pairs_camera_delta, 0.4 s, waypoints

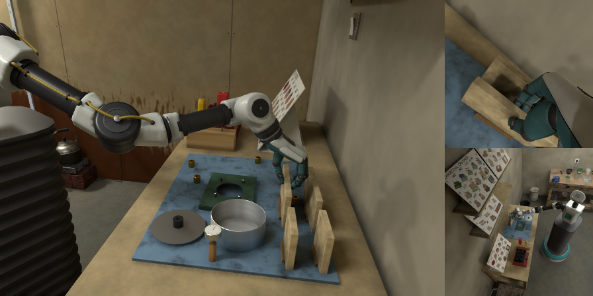R 173 85 829, -3 92 40, 100 5 -4, 11, tips 15 34 124, 21 60 125, 4 59 125, -12 57 122, -28 56 109. Base. Camera 505, 3 -92 -40

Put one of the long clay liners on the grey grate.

position x=-2 y=-74 z=-7 rotation rx=-0.1 ry=+3.0 rz=+1.4 grip=-11 thumb thumb_x=+3 thumb_y=+23 thumb_z=-9 index index_x=-1 index_y=-12 index_z=-5 middle middle_x=+0 middle_y=-5 middle_z=-2 ring ring_x=+0 ring_y=-3 ring_z=-1 little little_x=+0 little_y=+0 little_z=+0 | base forward=+0 left=+0 turn_left=+0.0
